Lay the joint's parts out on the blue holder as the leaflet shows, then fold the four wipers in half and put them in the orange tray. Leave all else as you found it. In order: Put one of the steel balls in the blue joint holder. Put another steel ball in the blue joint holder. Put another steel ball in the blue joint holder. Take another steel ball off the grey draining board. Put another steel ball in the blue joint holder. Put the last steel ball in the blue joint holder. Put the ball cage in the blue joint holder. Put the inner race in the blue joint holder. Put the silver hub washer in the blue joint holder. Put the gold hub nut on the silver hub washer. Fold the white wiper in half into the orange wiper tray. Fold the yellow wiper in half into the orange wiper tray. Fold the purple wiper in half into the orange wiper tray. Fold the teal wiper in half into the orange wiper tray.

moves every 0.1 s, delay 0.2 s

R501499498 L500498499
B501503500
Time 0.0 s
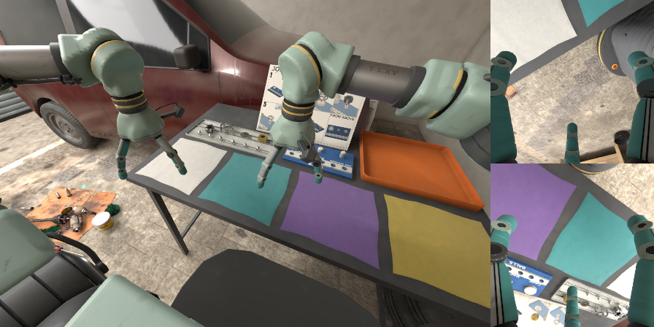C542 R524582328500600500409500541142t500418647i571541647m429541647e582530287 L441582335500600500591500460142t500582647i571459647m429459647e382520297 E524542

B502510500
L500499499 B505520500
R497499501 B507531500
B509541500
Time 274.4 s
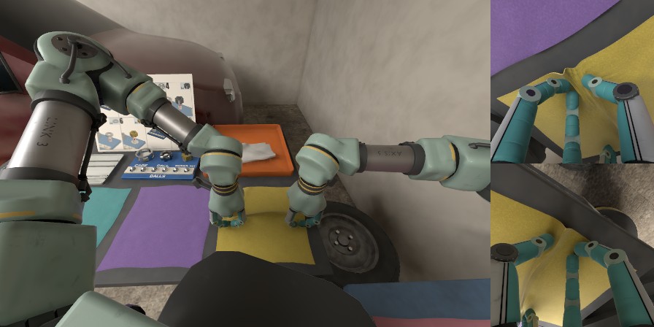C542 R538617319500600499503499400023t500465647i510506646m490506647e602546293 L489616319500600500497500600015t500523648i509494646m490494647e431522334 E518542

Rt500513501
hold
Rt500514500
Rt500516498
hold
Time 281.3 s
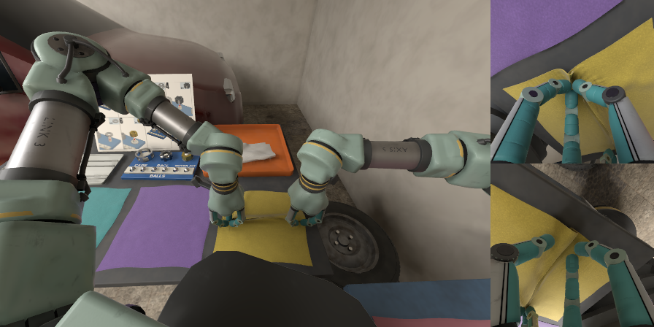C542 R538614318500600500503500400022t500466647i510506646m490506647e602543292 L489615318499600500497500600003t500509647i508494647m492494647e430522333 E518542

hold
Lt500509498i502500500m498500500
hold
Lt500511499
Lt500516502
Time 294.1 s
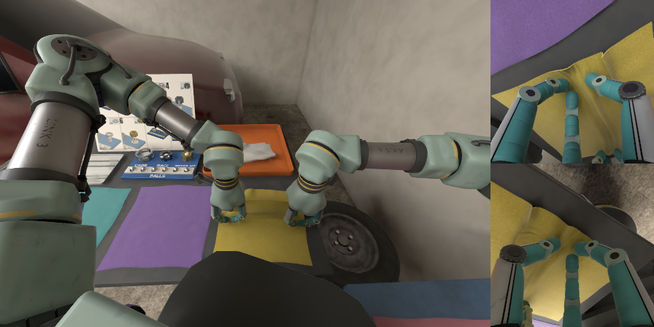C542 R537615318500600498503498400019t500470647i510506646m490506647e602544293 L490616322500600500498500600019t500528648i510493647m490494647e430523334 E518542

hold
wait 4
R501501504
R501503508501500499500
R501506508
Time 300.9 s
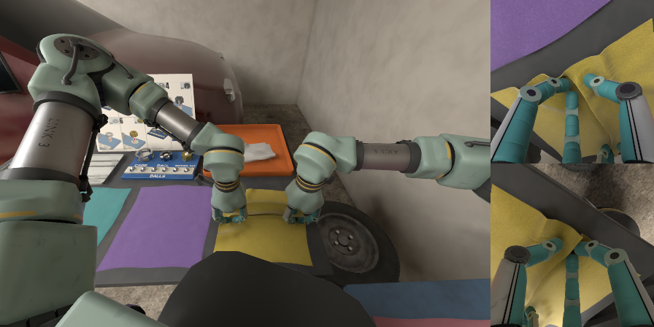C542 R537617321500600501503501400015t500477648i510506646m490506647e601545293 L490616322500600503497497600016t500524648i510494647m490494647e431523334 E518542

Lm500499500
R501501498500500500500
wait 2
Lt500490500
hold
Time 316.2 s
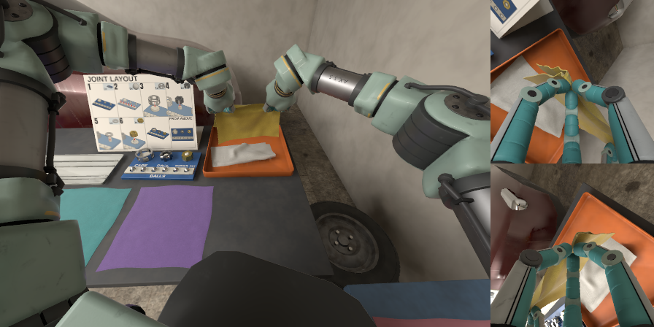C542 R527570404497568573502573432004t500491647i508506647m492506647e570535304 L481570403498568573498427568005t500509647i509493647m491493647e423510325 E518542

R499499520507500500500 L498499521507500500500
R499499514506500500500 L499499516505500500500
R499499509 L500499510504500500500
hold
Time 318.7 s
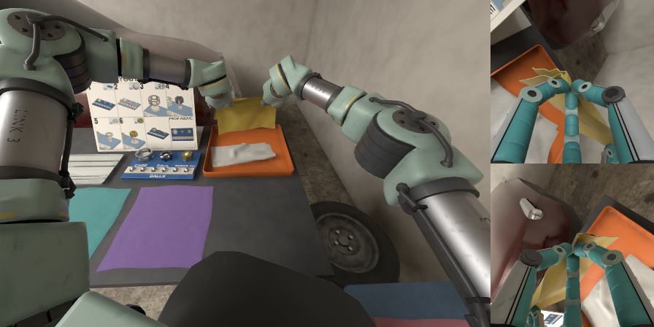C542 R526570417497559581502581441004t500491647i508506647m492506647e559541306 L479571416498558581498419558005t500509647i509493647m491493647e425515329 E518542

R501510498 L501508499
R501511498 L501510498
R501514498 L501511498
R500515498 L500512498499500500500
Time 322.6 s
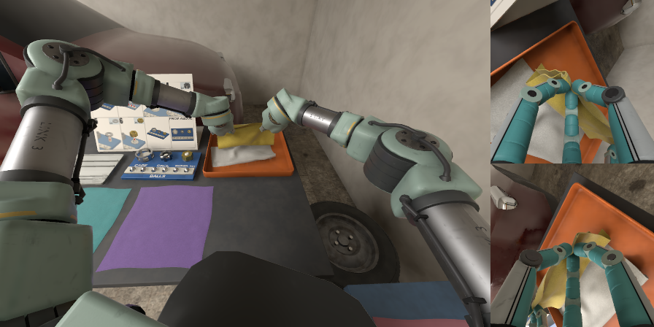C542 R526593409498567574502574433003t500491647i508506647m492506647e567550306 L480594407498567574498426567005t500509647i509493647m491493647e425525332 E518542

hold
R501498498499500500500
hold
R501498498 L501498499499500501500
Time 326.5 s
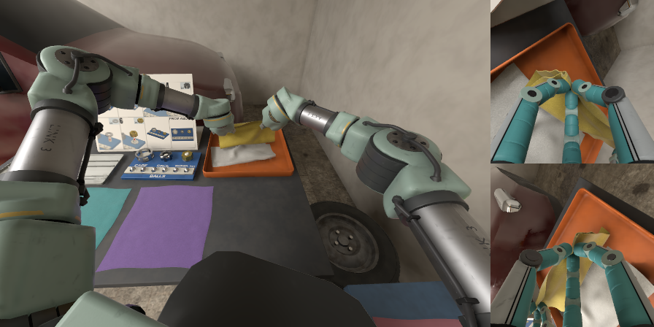C542 R526591412498565576502576435004t500491647i508506647m492506647e564551306 L480596411498565576498424565005t500509647i509493647m491493647e426527334 E518542

R502502489496500500500 L501503490496500500500
R502502489496500500500 L501503491496500500500
R501502490497500500500 L501502492496500500500
R501502491497500500500 L501502493497500500500
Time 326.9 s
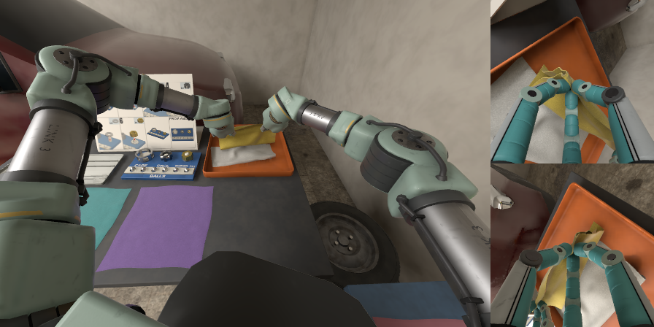C542 R527593409498569573502573431003t500491647i508506647m492506647e565550306 L480598409498568573498427568004t500509647i509493647m491493647e426527334 E518542

R501501493497500500500 L501501494497500500500
R501500495
hold
hold
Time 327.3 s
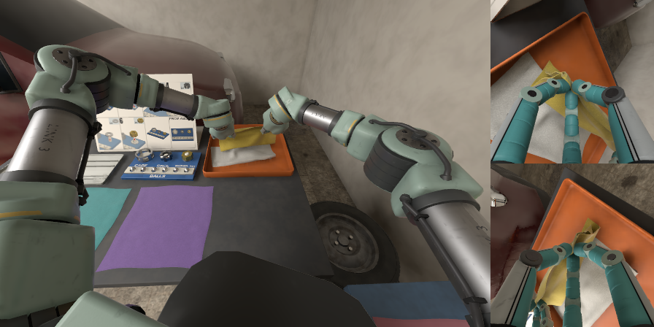C542 R527594407498572570502570428003t500491647i508506647m492506647e567549306 L480600407498571570498430571004t500509647i509493647m491493647e426526333 E518542

hold
R501500498 L501500497499500500500
R501503498499500500500 L501501495498500500500
R501506498498501500500 L501504493497500500500
R501508497497501500500 L501505491496500500500
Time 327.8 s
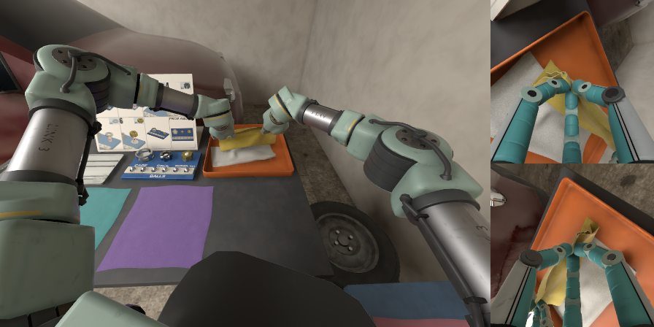C542 R527595406498572569502569428003t500491647i508506647m492506647e567549306 L480600406498572569498431572004t500509647i509493647m491493647e426526333 E518542

R501508497497500500500 L501506490495500500500
R501508497497500500500 L501506490494500500500
R501508498497500500500 L501505491495500500500
R501507497 L501504493496500500500
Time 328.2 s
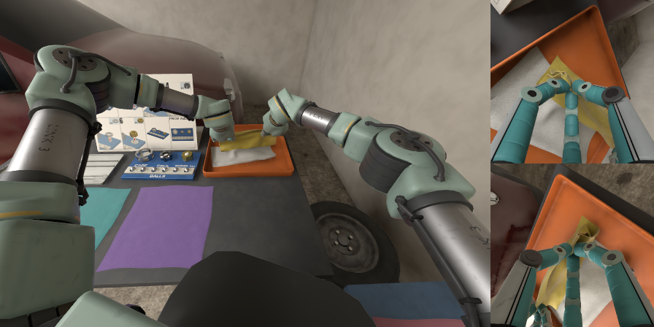C542 R527598406498574567502567426003t500491647i508506647m492506647e565550306 L480602404498575566497434575004t500509647i509493647m491493647e426527333 E518542

hold
R501501498499500500500
R501499498
L500499498
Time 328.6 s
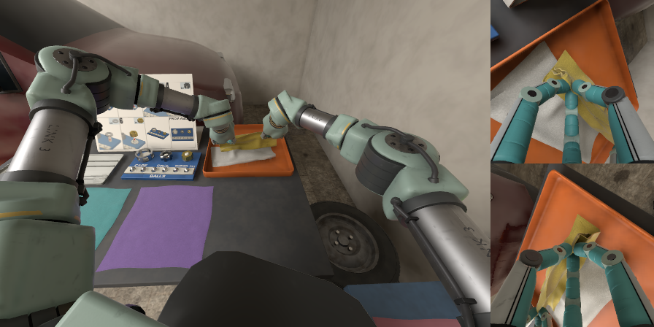C542 R527600406498576565502565424003t500491647i508506647m492506647e564552306 L481604402498578562497438578005t500509647i509493647m491493647e426527334 E518542

hold
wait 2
R501499496499500500500 L501499497498500501500
R501500493497500500500 L501500495497500501500
R501502490495500500500 L501500493495500500500
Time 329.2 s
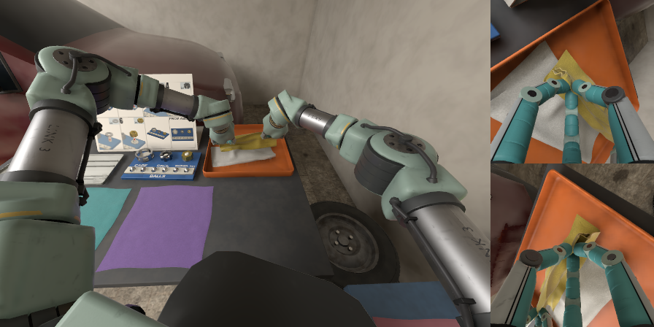C542 R527601406498577564502564423003t500491647i508506647m492506647e563552306 L481604402498578562497438578005t500509647i509493647m491493647e426527334 E518542

R501503488493500500500 L501501491494501500500
R501505485492500500500 L501502489493500500500
R501506483490500500500 L501504487491500500500
R502508482489500499500 L501505486490500500500
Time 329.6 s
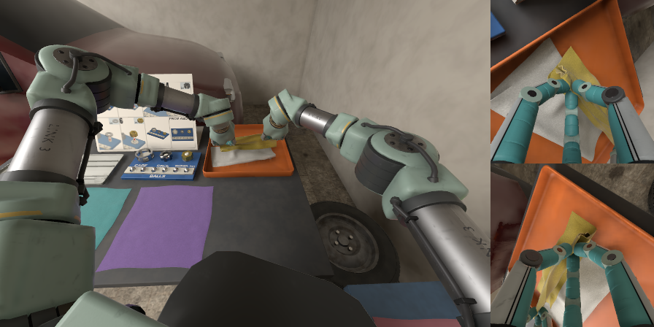C542 R527601404498579561502561421003t500491647i508506647m492506647e563551306 L481605400498581559498441581005t500508647i509493647m491493647e426526333 E518542

R502510483489500499500 L501506486490500500500
R501510485490499499500 L501506487491500500500
R501510487491500500500 L501506489492500500500
R502508489492500500500 L501505491493500499500
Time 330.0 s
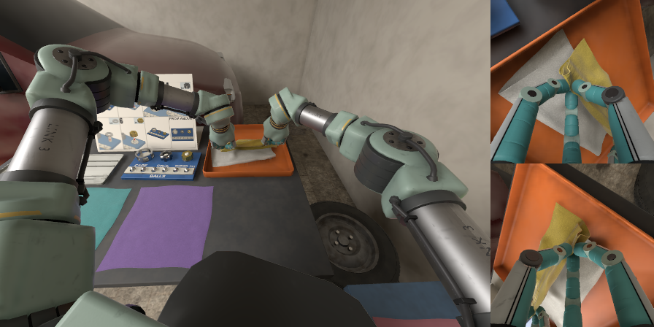C542 R527604399499585552502552415003t500491647i508506647m492506647e562551306 L481607396498586550498450586005t500508647i509493647m491493647e426526334 E518542

R501507491494500500500 L501503493495500500500
R501504493 L500502495497500500500
L500500496
hold
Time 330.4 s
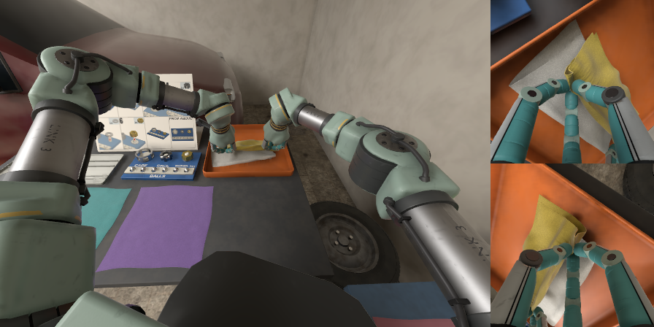C542 R528608395499590543503543410003t500491647i508506647m492506647e560551307 L481609393499591542498458591005t500508647i509493647m491493647e427527334 E518542

hold
hold
hold
R501499498499500500500 L501499497499500500500
R501499498498500500500 L501501495497500499500
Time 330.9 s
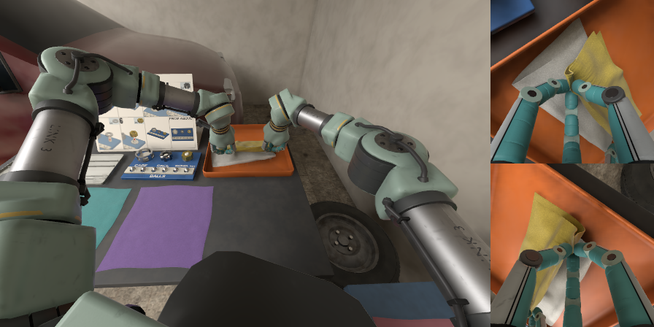C542 R528609395499591541503541409003t500491647i508506647m492506647e560552307 L481610392498591540498460591005t500508647i509493647m491493647e427527334 E518542

R501500498497500500500 L501502493496500499500
R501500498497500500500 L501502493496500499500e504500501
Le504500501
L501499496
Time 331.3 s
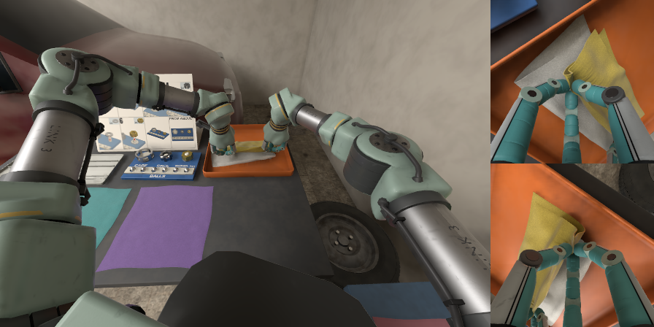C542 R528609395499592539503539408003t500491647i508506647m492506647e558552307 L481610391499592538498462592005t500508647i509493647m491493647e426527334 E518542

hold
R501499497
hold
hold
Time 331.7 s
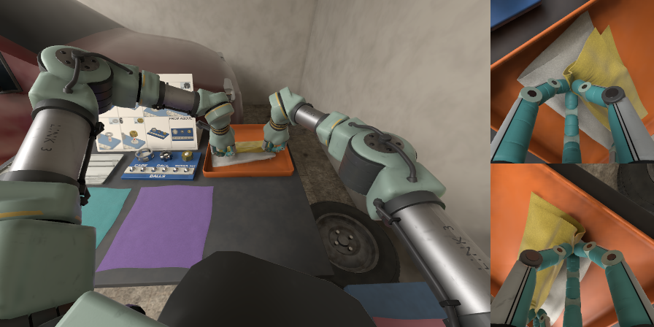C542 R528610395499593538503538407003t500491647i508506647m492506647e556552307 L481611390499593536498464593005t500508647i509493647m491493647e427527334 E518542

Lt500509498i502501500m499501500
hold
Lt500511499
Lt500516502
Lt500518502
Lt500518502
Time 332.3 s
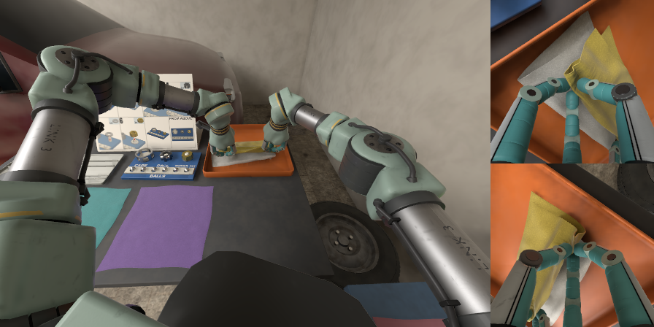C542 R528610395499593538503538407003t500491647i508506647m492506647e556552307 L481611390499593536498464593011t500517645i510494647m490494647e427527334 E518542

Lt500517500
hold
hold
hold
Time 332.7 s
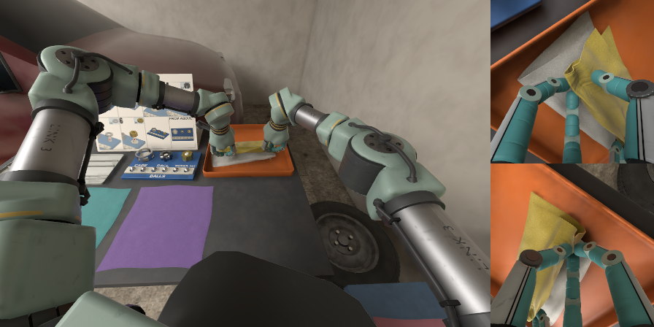C542 R528610395499593538503538407003t500491647i508506647m492506647e556552307 L481611390499593536498464593025t500538647i510494647m490494647e427527334 E518542

hold
Rt500492500i502500500m498500500
Rt500491498
Rt500490499
Rt500486500m499500500
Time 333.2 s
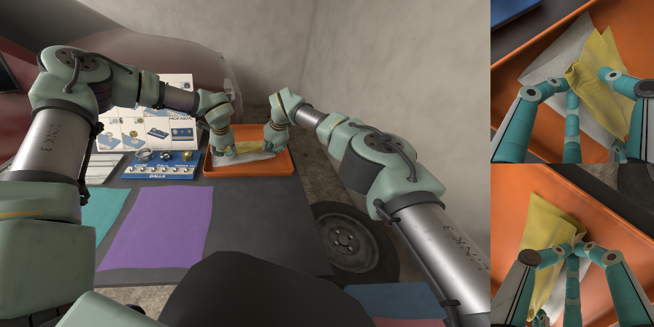C542 R528610395499593538503538407006t500488646i509505647m491506647e556552307 L481611390499593536498464593030t500545647i510494647m490494647e427527334 E518542

Rt500483502
Rt500482501
Rt500482500
Rt500487500
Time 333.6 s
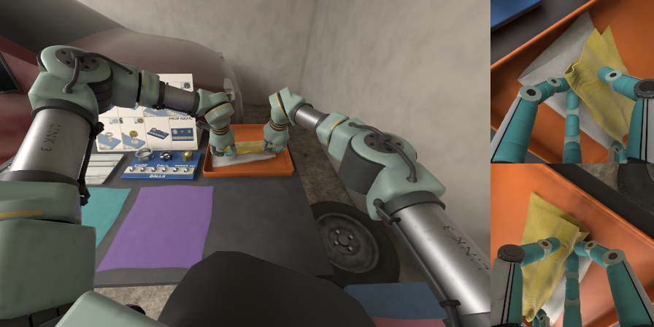C542 R528610395499593538503538407017t500474646i510506647m490506647e556552307 L481611390499593536498464593030t500545647i510494647m490494647e427527334 E518542

hold
hold
hold
R501494496499500500500 L500494497499500500500
R501490494498500500500 L500490495498500500500
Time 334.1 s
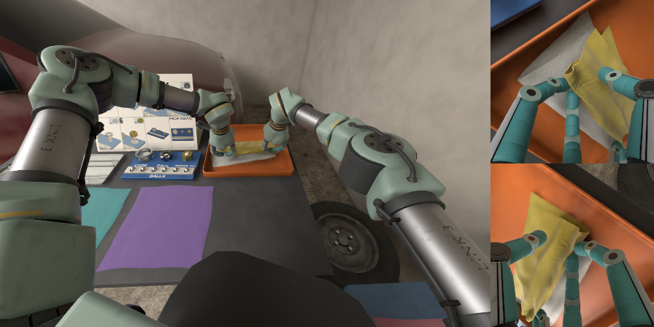C542 R528610395499593538503538407030t500455647i510506647m490506647e556552307 L481611390499593536498464593030t500545647i510494647m490494647e427527334 E518542

R501484491496500500500 L499484493497499500500
R500480488495501500500 L498479490496499500500
R499475484494501500500 L496474487495500501500
R497472480494500500500 L495472484494500500500
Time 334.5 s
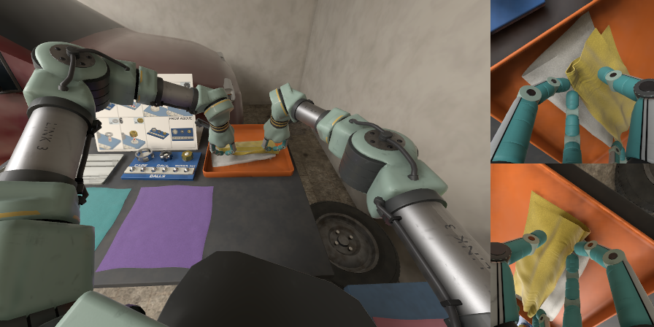C542 R528608394499593536503536407030t500455647i510506647m490506647e556550307 L481609389499594534497466594030t500545647i510494647m490494647e426525333 E518542

R496472477493500500500 L493470482493500500500
R495472476493500500500 L492470482493500500500
R495475478493500500500 L492472483494500500500
R495478480494500500500 L492476485495500500500
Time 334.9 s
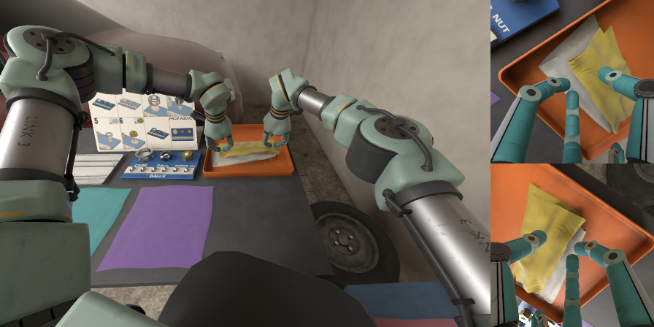C542 R527598388499596528502528404030t500455647i510506647m490506647e556544306 L479599384499596527497473596030t500545647i510494647m490494647e424520330 E518542

R496482483495500500500 L494481487496500500500
R497486486 L496485490497500500500
R499491491498500500500 L498490493
hold
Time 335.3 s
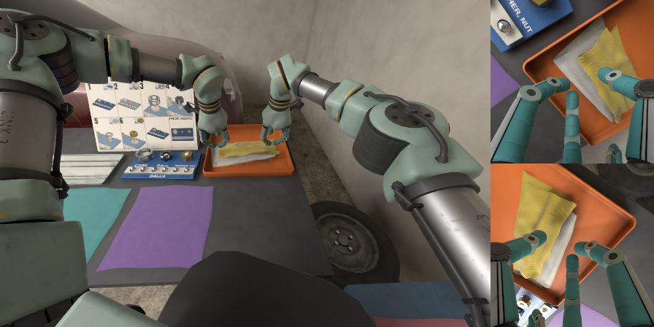C542 R525592382499598522502522402030t500455647i510506647m490506647e557538306 L476592379499598522497478598030t500545647i510494647m490494647e421515327 E518542

hold
hold
R502499490499501500500 L497497495499501500500
R503499482498502500500 L493494490499502501500e493502498
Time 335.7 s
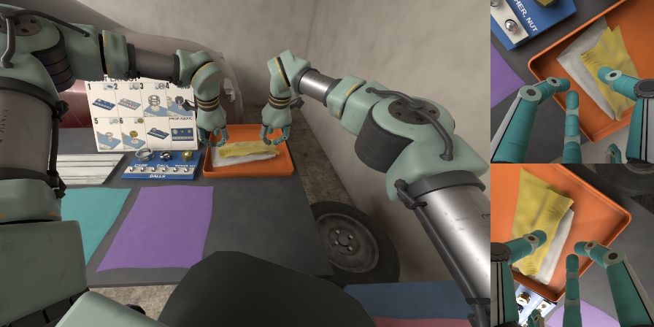C542 R524590381499598520502520402030t500455647i510506647m490506647e557537305 L476590378499598521497479598030t500545647i510494647m490494647e420514326 E518542

R506498470497504501500 L489490484498503501500
R508498461497505501500e540499495 L485486479497505501500
R509498452496506501500e544499493 L481483474495506500500
R510499446495507501500e543498491 L477481470495507500500
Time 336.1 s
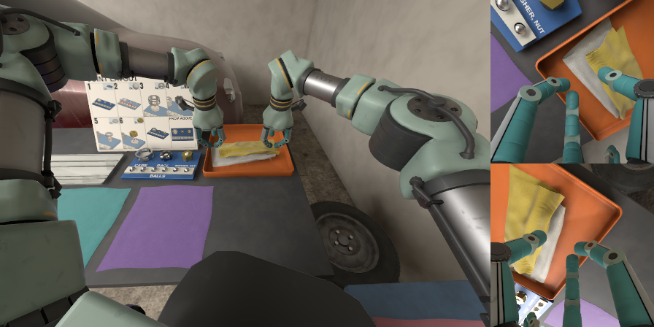C542 R525590375500598518500518402030t500455647i510506647m490506647e562535305 L473589375499598519500481598030t500545647i510494647m490494647e418514325 E518542

R510499443494508501500 L474480467494508501500
R511499442494508500500 L473479465494508501500
R510499442494508500500 L473479465494509501500
R511499442494508501500 L474479465494509501500
